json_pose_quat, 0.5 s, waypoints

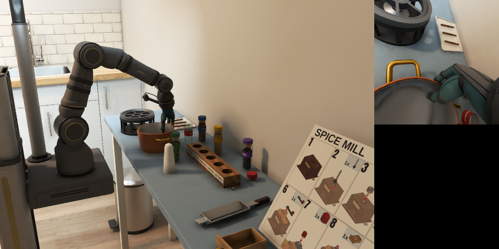R 437 84 46, -31 -23 -92, 73 57 -39, 13, tips 13 23 105, 18 51 106, 3 47 105. Base. Camera -19 -1265 547, 36 88 -31, 92 -38 -1
{"arm": {"position": [0.437, 0.084, 0.046], "rotation": [0.089, -0.430, -0.881, 0.176], "gripper": 0.013, "thumb": [0.013, 0.023, 0.105], "index": [0.018, 0.051, 0.106], "middle": [0.003, 0.047, 0.105]}, "base": [0.000, 0.000, 0.000]}

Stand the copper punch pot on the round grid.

{"arm": {"position": [0.437, 0.084, 0.038], "gripper": 0.000, "thumb": [0.013, 0.033, 0.105], "index": [0.018, 0.042, 0.106], "middle": [0.003, 0.042, 0.105]}}
